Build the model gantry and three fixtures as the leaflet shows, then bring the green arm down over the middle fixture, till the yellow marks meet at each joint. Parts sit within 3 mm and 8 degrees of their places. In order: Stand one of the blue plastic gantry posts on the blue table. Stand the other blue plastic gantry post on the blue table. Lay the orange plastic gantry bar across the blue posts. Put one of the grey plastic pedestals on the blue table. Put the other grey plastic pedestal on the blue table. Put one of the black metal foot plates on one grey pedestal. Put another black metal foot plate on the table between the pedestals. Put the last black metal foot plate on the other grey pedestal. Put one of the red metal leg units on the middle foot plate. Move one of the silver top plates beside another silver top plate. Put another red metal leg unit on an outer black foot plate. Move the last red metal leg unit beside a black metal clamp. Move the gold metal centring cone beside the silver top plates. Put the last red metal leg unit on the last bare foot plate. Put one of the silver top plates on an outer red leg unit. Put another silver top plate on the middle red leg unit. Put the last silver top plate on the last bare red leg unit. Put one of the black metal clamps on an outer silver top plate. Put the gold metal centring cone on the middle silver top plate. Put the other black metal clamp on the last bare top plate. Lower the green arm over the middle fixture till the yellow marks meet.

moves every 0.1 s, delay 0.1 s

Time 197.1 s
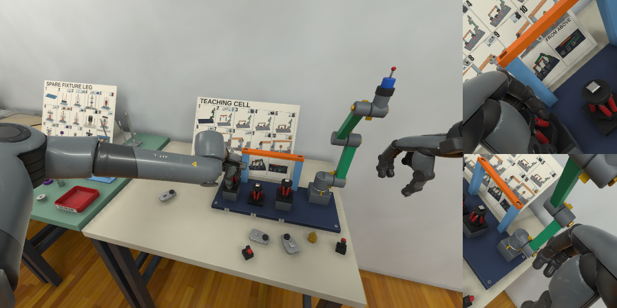C533 R590572336500600500490500600043t517517623i526576625m506576624r487540567e626564237 L502614385503600503464504407031t516480623i525434624m506430624r486457556e416543314 E517533

L500503500
hold
hold
Lt504471492i499513497m500515495
L500500500t501490498i500504499m500505498
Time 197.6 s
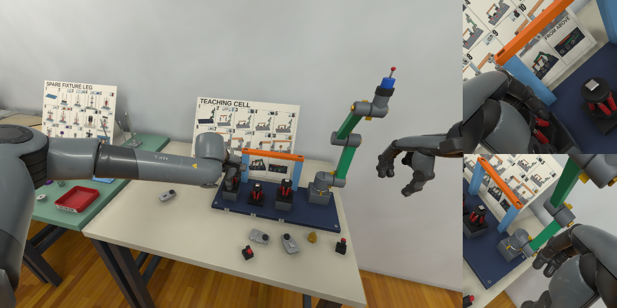C533 R590572336500600500490500600043t517517623i526576625m506576624r487540567e626564238 L502615385503600503464504407031t516480623i525434624m506430624r486457556e416543314 E517533

Lt500501500i500499500m500499500
Lt500501500m500499500
Lt500501500i500499500m500499500
Lt500502500i500498500m500498500
